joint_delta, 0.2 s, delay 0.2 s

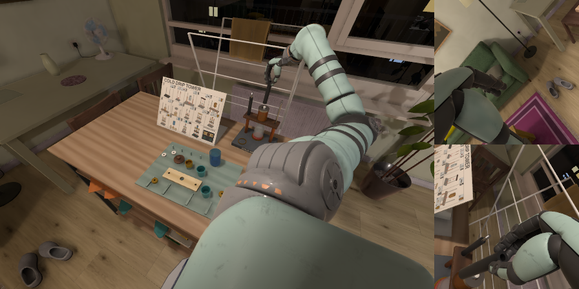R joints -40 62 73 88 99 -96 26, 142 -752 372, 5 -2 -100, 78 -63 5, 9, tips 13 28 104, 20 50 105, 6 49 105. L joints 81 86 -47 106 118 -103 73, 460 318 527, 0 0 -100, -100 0 0, 81, tips 13 10 103, 18 -89 104, 3 -90 105. Torso joints 424. Base. Head -63 46. Camera 29 -73 698, 31 -62 -72, -89 -46 0

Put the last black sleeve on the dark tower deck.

R494521569376491481438491t500510497i499495498m499495498 L501499500499501499500500 B500500500 E501500
